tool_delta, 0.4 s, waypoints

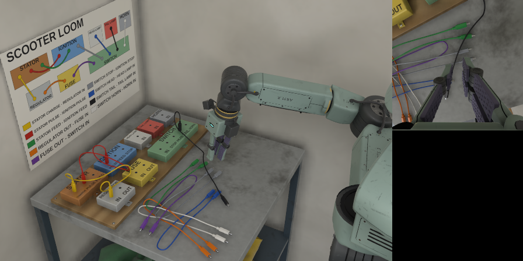R 46 792 1070, -18 98 11, 79 8 60, 18. Base. Camera 892, -1 56 83, 100 1 0

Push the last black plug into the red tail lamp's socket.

R423469521490475521500
